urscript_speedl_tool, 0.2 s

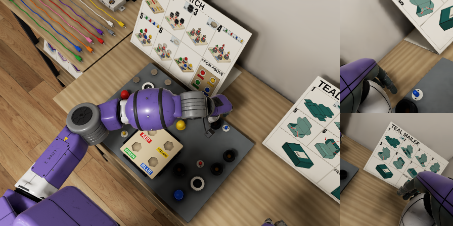R 180 719 17, 0 100 0, 77 0 63, 96, tips 15 -12 123, 21 106 124, 4 106 125, -13 107 122. L 152 912 395, 0 100 0, -84 -1 -55, 34, tips 15 -13 125, 15 -80 125, 6 -44 75, -9 -41 66. Base. Camera 987, 0 91 42, 100 0 0

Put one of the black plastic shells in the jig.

speedl(in_tool([0.000, 0.000, 0.000, 0.00, 0.00, 0.00]), a=5) # right
rq_move(0) # right
set_thumb([0.000, 0.000, 0.000]) # right
set_index([0.000, 0.000, 0.000]) # right
set_middle([0.000, 0.000, 0.000]) # right
set_ring([0.000, 0.000, 0.000]) # right
speedl(in_tool([0.001, 0.002, 0.005, 0.00, 0.00, 0.00]), a=5) # left
rq_move(163) # left
set_thumb([0.000, 0.000, 0.000]) # left
set_index([0.000, 0.000, 0.000]) # left
set_middle([0.000, 0.000, 0.000]) # left
set_ring([0.000, 0.000, 0.000]) # left
set_base([0.000, 0.000, 0.00])
